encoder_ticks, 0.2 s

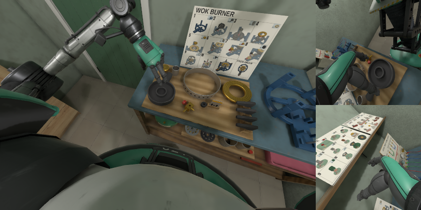R joints 131 81 -91 126 29 -85 154, 507 -384 592, 100 6 -4, 6 -100 2, 96, tips 15 -11 123, 23 103 125, 6 105 125, -10 40 66, -21 39 60. L joints 55 47 -44 107 102 -93 -73, 405 123 181, 11 -8 -99, 53 84 -1, 96, tips 15 11 123, 23 -103 125, 6 -105 125, -10 -40 66, -21 -39 60. Torso joints 277. Base. Head 14 57. Camera 105 17 511, 45 13 -88, 24 -97 -2
3542,2966,1008,3483,2383,1077,3800,96,15,-11,123,23,103,125,6,105,125,-10,40,66,-21,39,60,2670,2584,1551,3268,3214,995,1221,96,15,11,123,23,-103,125,6,-105,125,-10,-40,66,-21,-39,60,277,0,0,2048,2210,2699

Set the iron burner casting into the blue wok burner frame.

3579,2962,956,3523,2392,1046,3768,77,15,0,124,23,89,125,6,93,125,-10,40,66,-21,39,60,2686,2553,1533,3225,3213,964,1178,77,15,0,124,23,-89,125,6,-93,125,-10,-40,66,-21,-39,60,277,0,0,2048,2209,2699
